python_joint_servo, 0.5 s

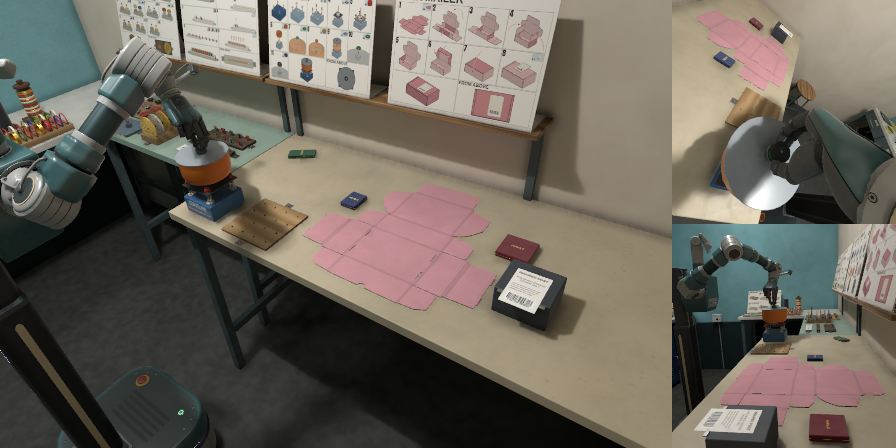R joints 126 9 -125 85 116 -104 158, 521 -56 231, 1 0 -100, -16 -99 0, 28, tips 16 25 125, 24 67 125, 6 68 126, -10 43 56, -22 42 51. Torso joints 655. Base. Camera -202 -1177 834, 60 53 -60, 60 -79 -9
arm.servo_j([2.199, 0.149, -2.184, 1.485, 2.027, -1.814, 2.754])
arm.gripper.move(0.028)
arm.move_thumb(0.016, 0.025, 0.125)
arm.move_index(0.024, 0.067, 0.125)
arm.move_middle(0.006, 0.068, 0.126)
arm.move_ring(-0.010, 0.043, 0.056)
arm.move_little(-0.022, 0.042, 0.051)
torso.move(0.655)
base.move(0.000, 0.000, 0.000)

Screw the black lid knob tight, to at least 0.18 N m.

arm.servo_j([2.276, 0.354, -2.118, 1.880, 1.582, -1.508, 2.157])
arm.gripper.move(0.037)
arm.move_thumb(0.016, 0.021, 0.125)
arm.move_index(0.024, 0.072, 0.125)
arm.move_middle(0.006, 0.072, 0.126)
arm.move_little(-0.021, 0.042, 0.051)
torso.move(0.654)
